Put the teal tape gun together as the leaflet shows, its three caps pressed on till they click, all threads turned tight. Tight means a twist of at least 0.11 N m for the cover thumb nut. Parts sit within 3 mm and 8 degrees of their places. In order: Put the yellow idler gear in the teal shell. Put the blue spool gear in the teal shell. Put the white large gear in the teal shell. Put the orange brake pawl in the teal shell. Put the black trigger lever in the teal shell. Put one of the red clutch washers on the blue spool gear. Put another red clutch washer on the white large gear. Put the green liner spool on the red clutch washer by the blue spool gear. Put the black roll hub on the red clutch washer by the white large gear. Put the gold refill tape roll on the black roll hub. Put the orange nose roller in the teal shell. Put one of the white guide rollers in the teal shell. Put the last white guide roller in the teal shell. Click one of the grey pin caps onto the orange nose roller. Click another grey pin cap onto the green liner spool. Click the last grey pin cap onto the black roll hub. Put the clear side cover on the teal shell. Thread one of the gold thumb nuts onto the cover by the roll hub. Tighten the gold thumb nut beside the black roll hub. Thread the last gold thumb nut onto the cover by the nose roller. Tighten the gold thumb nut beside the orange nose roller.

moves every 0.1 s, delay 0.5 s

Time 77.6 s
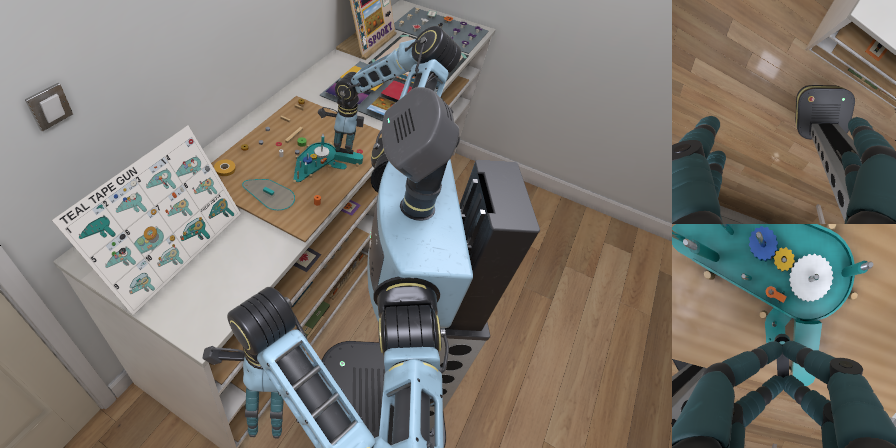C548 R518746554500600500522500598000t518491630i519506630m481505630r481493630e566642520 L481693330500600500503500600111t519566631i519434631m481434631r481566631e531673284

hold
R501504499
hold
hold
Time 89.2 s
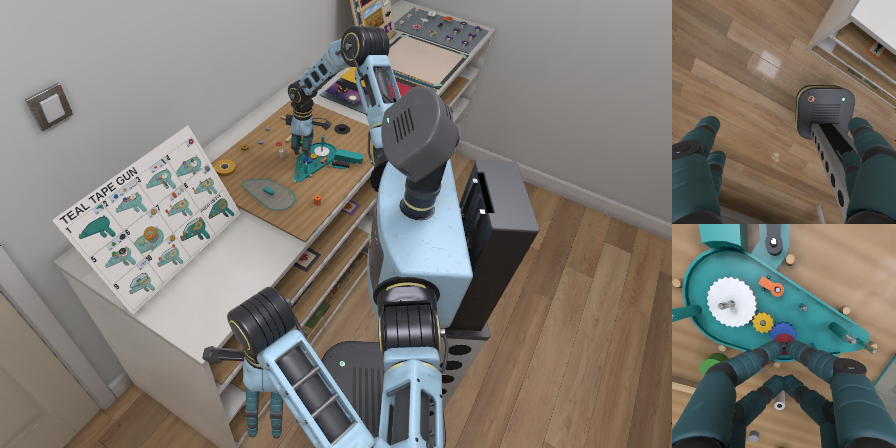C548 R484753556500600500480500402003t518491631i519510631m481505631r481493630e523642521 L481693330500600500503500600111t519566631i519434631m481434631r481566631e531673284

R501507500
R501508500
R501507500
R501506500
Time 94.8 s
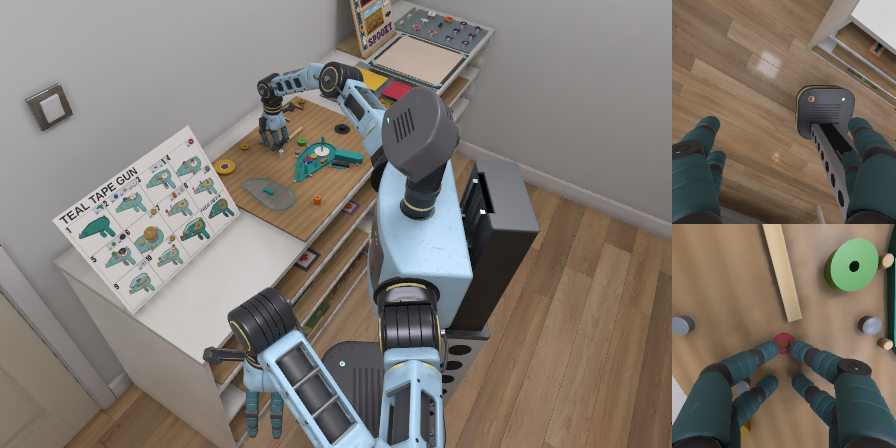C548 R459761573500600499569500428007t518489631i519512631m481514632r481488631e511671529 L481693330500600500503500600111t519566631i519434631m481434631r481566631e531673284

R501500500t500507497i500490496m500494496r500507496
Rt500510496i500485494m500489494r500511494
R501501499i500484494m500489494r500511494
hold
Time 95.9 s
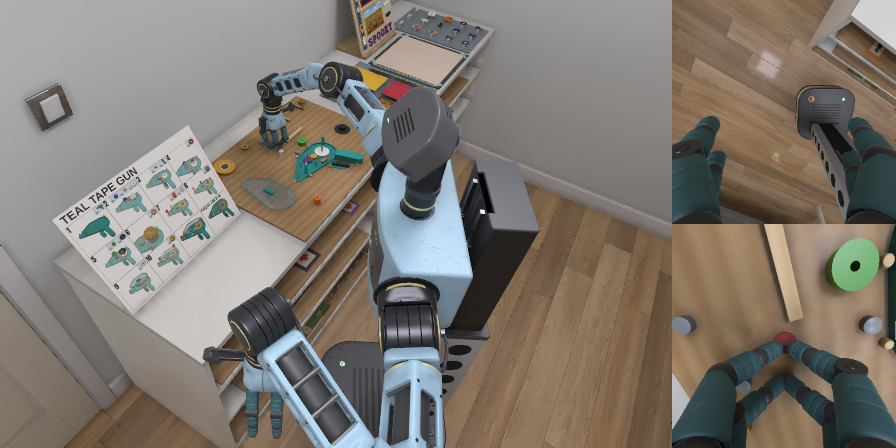C548 R459761573500600500569500428004t518491631i519511632m481506630r481495630e511671529 L481693330500600500503500600111t519566631i519434631m481434631r481566631e531673284

R549486492499533500500
R553490492499535500500
R553494492499535499500
R550497493499534499500
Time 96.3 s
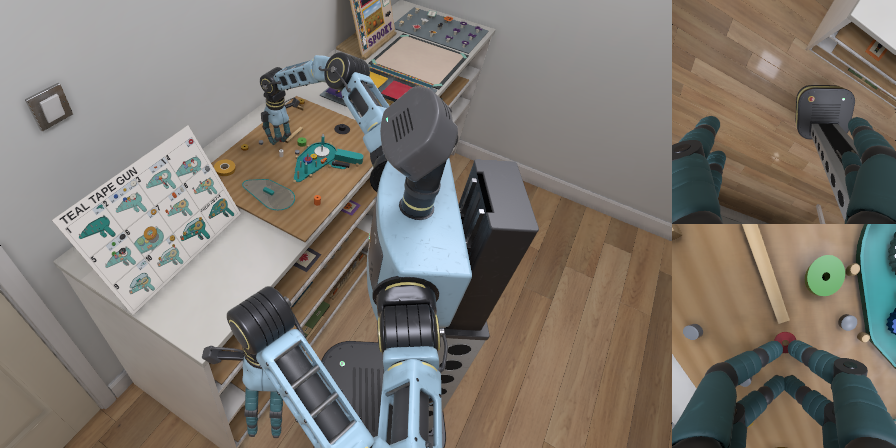C548 R464754572500600501559501419004t518491631i519511632m481506630r481495630e517663530 L481693330500600500503500600111t519566631i519434631m481434631r481566631e531673284

R543500493500529499500
R536502495500524499500
R527503496500517499500
R518504497500512499500
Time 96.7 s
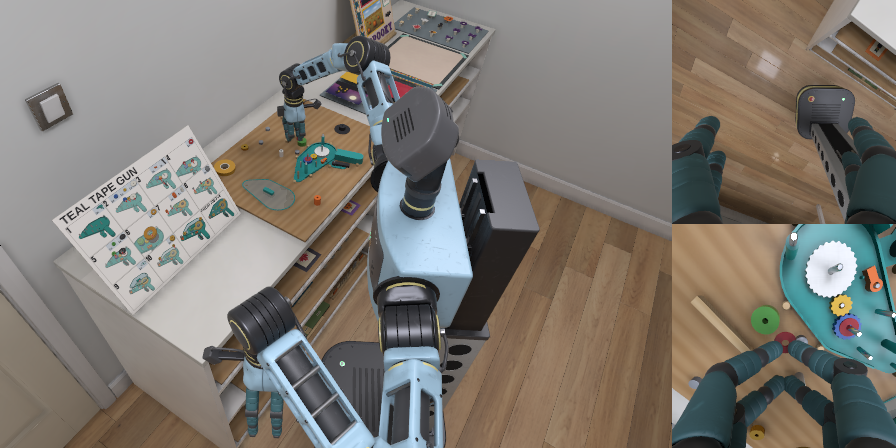C548 R480750570499600500525501403004t518491631i519511632m481506630r481495630e528651528 L481693330500600500503500600111t519566631i519434631m481434631r481566631e531673284

R510503498
hold
hold
hold
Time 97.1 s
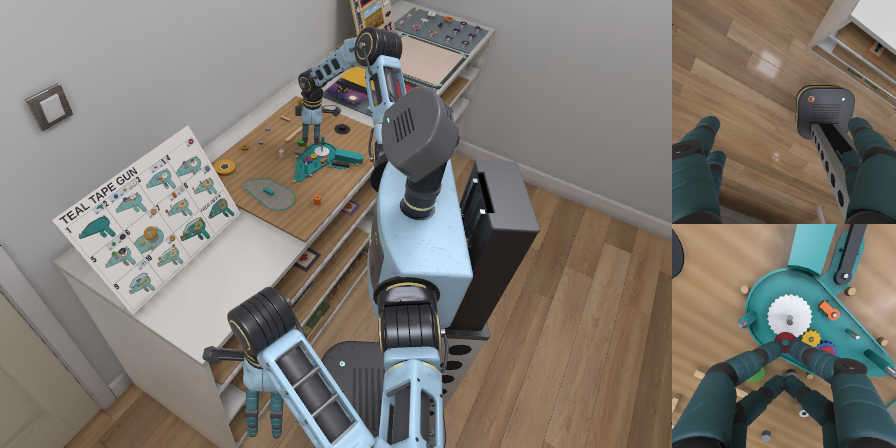C548 R493750568499600501495501400004t518491631i519511632m481506630r481495630e533645526 L481693330500600500503500600111t519566631i519434631m481434631r481566631e531673284

R501499500
R501499500499500500500
hold
R500502500
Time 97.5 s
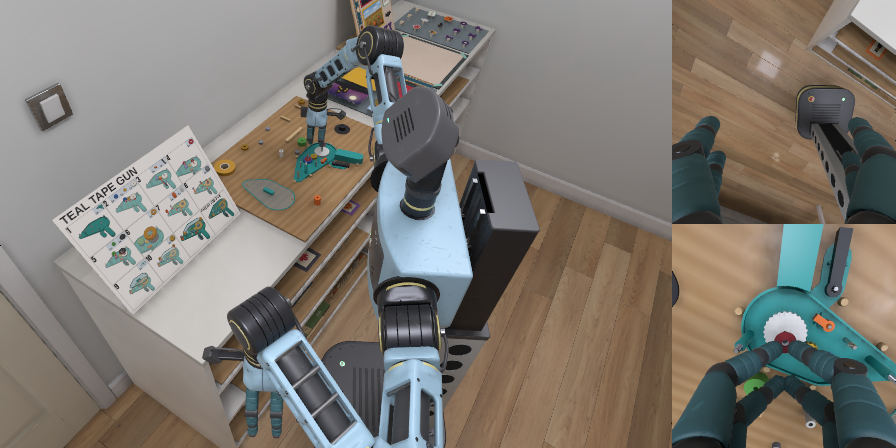C548 R495751567500600501489501401004t518491631i519511632m481506630r481495630e533644525 L481693330500600500503500600111t519566631i519434631m481434631r481566631e531673284

R500504500
R501506500
R501506500
R501506500
R501506499
R501506499
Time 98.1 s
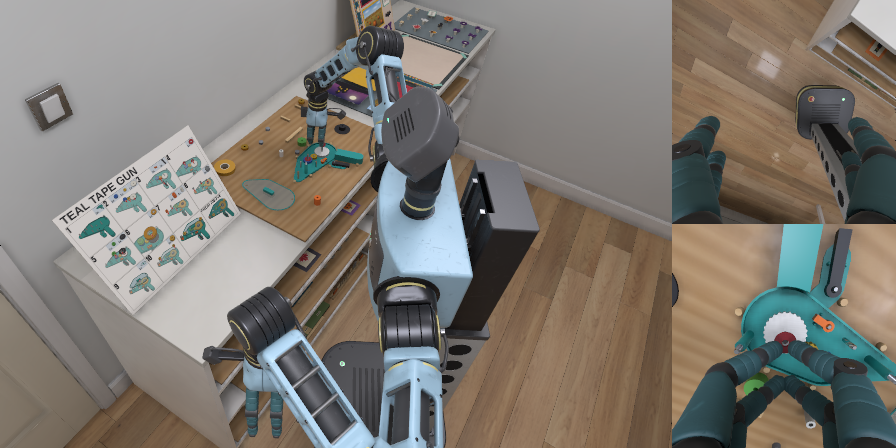C548 R495752567500600500489500401004t518491631i519511632m481506630r481495630e533645526 L481693330500600500503500600111t519566631i519434631m481434631r481566631e531673284

R501507499
R501507500
R501507500
R501506500
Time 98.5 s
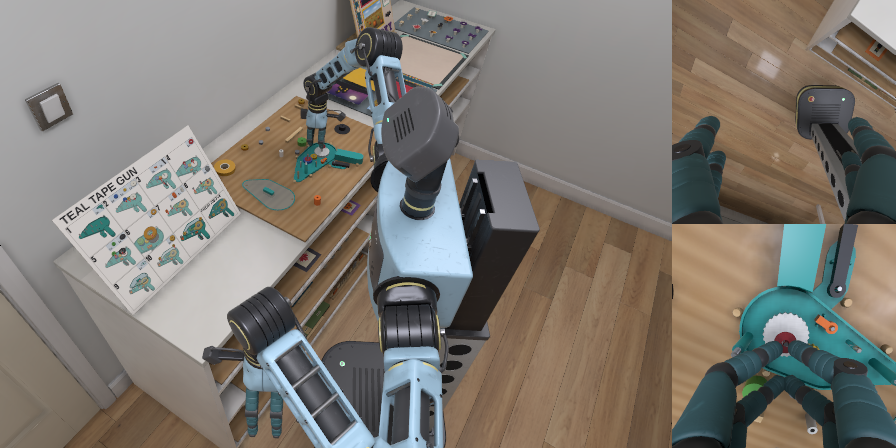C548 R495754568500600500489500401004t518491631i519512632m481506630r481495630e532646527 L481693330500600500503500600111t519566631i519434631m481434631r481566631e531673284

R501506500
R501504500
hold
hold
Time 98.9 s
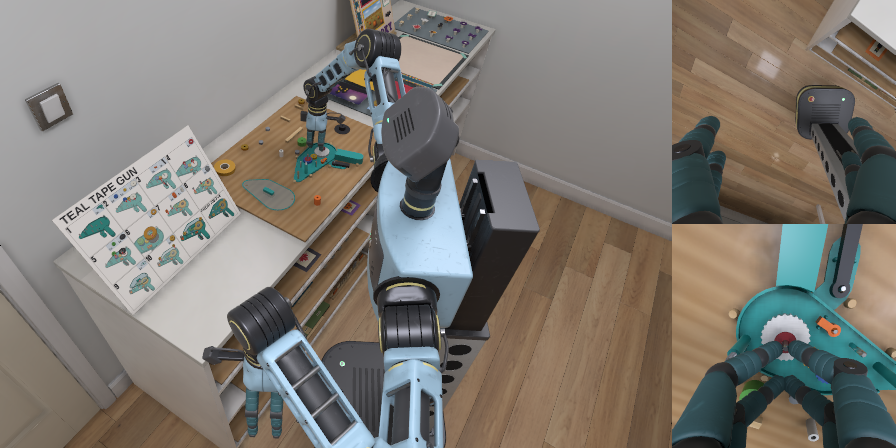C548 R495756568500600500489500401004t518491631i519512632m481506630r481495630e532648527 L481693330500600500503500600111t519566631i519434631m481434631r481566631e531673284

Rm500490495r500510495
R501500500500500501500t500506497i500489495m500494497r500506497
Rt500499499i500497498m500502500r500497500
Rt500495500i500502499m500508501r500492501
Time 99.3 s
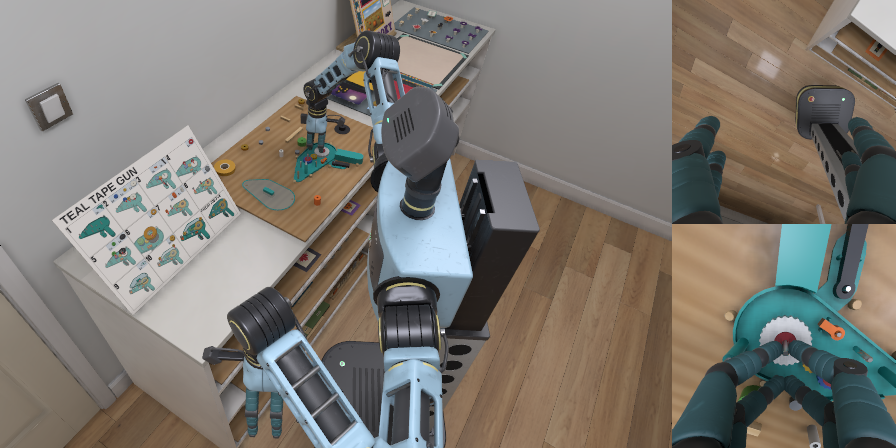C548 R495758567500600500489500401004t518491631i519512632m481506630r481495630e531649528 L481693330500600500503500600111t519566631i519434631m481434631r481566631e531673284

Rt500494500i500503499r500492501
Rt500494501i500504500
Rt500494500i500502500
hold
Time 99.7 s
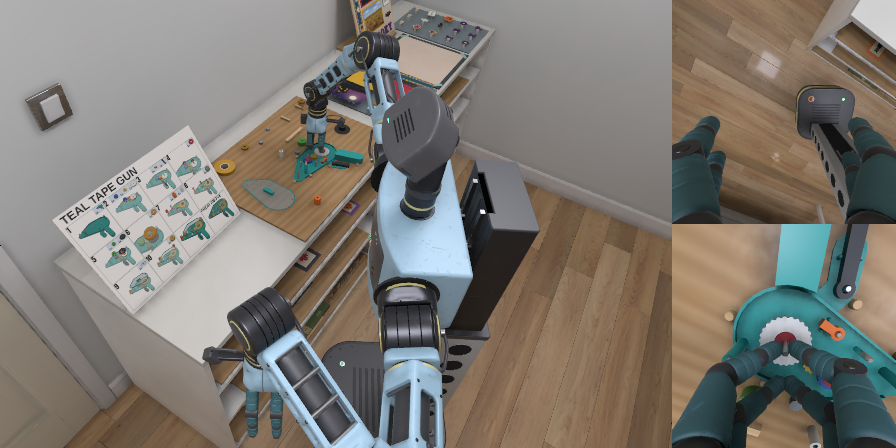C548 R495758567500600500489500401004t518491631i519512632m481506630r481494630e531649528 L481693330500600500503500600111t519566631i519434631m481434631r481566631e531673284

R501496501
R501490502t501496501
R499482503499497500500t501496501
R496476504499494500500
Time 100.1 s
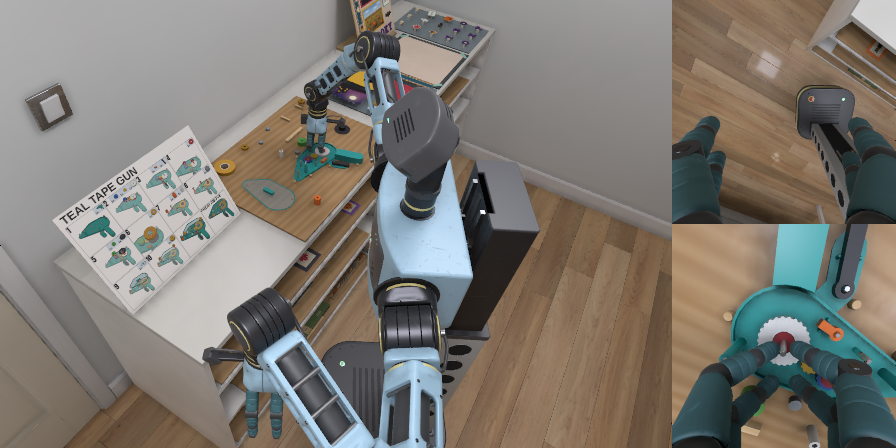C548 R495758567500600500489500401010t518488631i519514631m481513631r481486631e531648528 L481693330500600500503500600111t519566631i519434631m481434631r481566631e531673284

R488475506500486500500t500494500i500507500m500507500r500493500
R479480509500475500500t499496500
R472488512500467500500e493515508
R470495514500464500500
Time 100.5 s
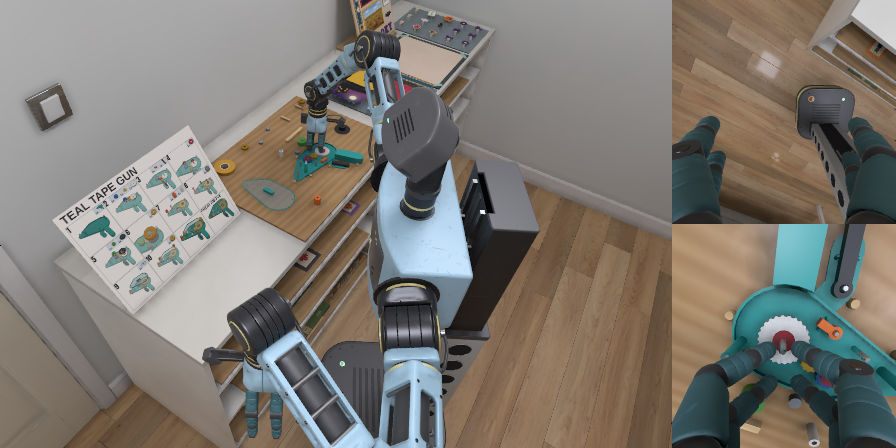C548 R495756568500600500489500401014t519484631i519514631m481514631r481486631e532647527 L481693330500600500503500600111t519566631i519434631m481434631r481566631e531673284

R472500514500466500500
R476502512500470500500
R482503509500477501500
R488505506500484501500
